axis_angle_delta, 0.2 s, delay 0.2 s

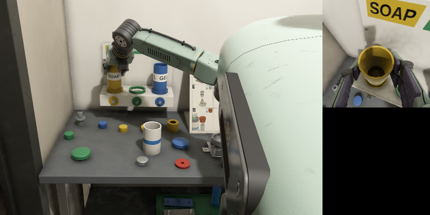R 860 531 199, 63 38 -67, 52 -86 0, 52. Camera -146 216 518, 90 12 -41, 14 -99 4

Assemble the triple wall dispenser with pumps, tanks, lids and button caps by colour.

position: 0.3 0.0 -2.4; rotation: -0.57 0.80 -0.16 2.5; gripper: 4.1
